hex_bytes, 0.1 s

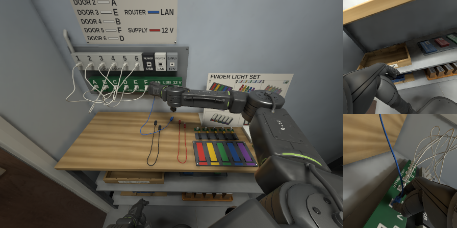R -80 293 570, 1 20 98, -100 0 1, 2, tips 14 30 104, 13 51 105, 6 38 52, -9 36 47, -19 35 43. L -103 665 106, 39 92 -8, 28 -20 -94, 81, tips 13 10 103, 18 -89 104, 3 -90 105, -11 -90 102, -24 -88 86. Base. Head -24 40. Camera 1327, 0 64 77, 100 0 0

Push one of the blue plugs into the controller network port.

7FF80F7DF800800800FFF7E574A8797D48BE88B800800800800800800800800800800800800800800800000800800800800800800800800800800800800800800800800800800800800
